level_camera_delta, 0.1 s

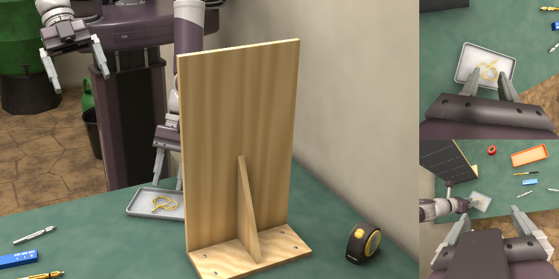R -276 335 936, 36 77 -53, -90 13 -42, 94. L -102 561 880, -22 88 -42, -98 -19 11, 41. Camera 615, -1 46 89, 100 2 0

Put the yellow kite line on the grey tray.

R500500500500500500500 L497460512496499500524
